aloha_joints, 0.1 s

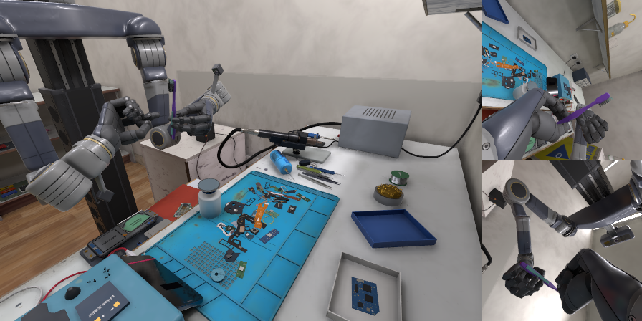R joints 8 20 1 88 117 -106 -143, 407 -39 1008, 35 92 17, -90 28 35, 0, tips 22 45 81, 17 48 125, 6 44 75, -10 40 67, -22 39 61. L joints -23 14 33 110 70 -92 50, 416 13 982, -28 -96 4, -89 28 36, 6, tips 14 -36 124, 23 -56 126, 7 -57 126, -10 -43 56, -22 -42 51. Torso joints 506. Base. Camera 881 -358 1149, -52 73 -45, 82 57 -4
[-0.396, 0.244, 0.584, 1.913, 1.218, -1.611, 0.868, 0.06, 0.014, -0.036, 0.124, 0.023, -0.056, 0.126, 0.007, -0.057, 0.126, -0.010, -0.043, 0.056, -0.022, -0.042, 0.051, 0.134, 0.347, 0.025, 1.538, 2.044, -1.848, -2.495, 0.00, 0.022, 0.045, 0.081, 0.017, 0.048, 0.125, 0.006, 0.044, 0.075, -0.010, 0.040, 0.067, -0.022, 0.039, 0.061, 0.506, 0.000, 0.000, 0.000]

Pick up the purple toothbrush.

[-0.351, 0.332, 0.549, 1.913, 1.085, -1.704, 0.837, 0.00, 0.017, -0.055, 0.117, 0.022, -0.045, 0.122, 0.006, -0.048, 0.122, -0.011, -0.043, 0.057, -0.022, -0.042, 0.051, 0.152, 0.339, 0.032, 1.562, 2.042, -1.850, -2.447, 0.00, 0.022, 0.045, 0.081, 0.018, 0.048, 0.125, 0.006, 0.044, 0.075, -0.010, 0.040, 0.066, -0.022, 0.039, 0.060, 0.506, 0.000, 0.000, 0.000]
